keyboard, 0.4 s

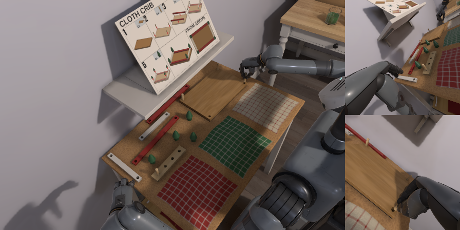R 310 984 1051, -5 100 4, -76 -6 65, 0, tips 17 37 123, 24 50 124, 6 57 125, -14 43 56. L -235 911 359, -3 97 26, 17 26 -95, 96, tips 17 13 122, 29 -106 123, 6 -107 125, -18 -107 121. Base. Camera 1058, -7 77 63, 100 9 0

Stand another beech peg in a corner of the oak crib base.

R> a1 f6 s2
